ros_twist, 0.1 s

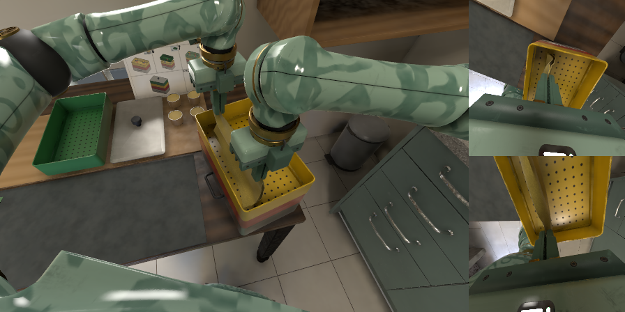R 353 11 998, -4 4 -100, 60 -80 -5, 2. L 511 134 1002, -4 5 -100, 60 -80 -6, 2. Base. Head 12 55. Camera 141 15 1352, 56 12 -82, 21 -98 0

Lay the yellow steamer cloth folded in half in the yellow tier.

right_twist: {linear: {x: 0.017, y: -0.024, z: -0.015}, angular: {x: 0.10, y: 0.12, z: 0.00}}
right_gripper: {position: 0.000}
left_twist: {linear: {x: 0.014, y: -0.023, z: -0.010}, angular: {x: 0.08, y: 0.03, z: 0.00}}
left_gripper: {position: 0.000}
cmd_vel: {linear: {x: 0.000, y: 0.000}, angular: {z: 0.00}}
head: {pan: 0.00, tilt: 0.00}
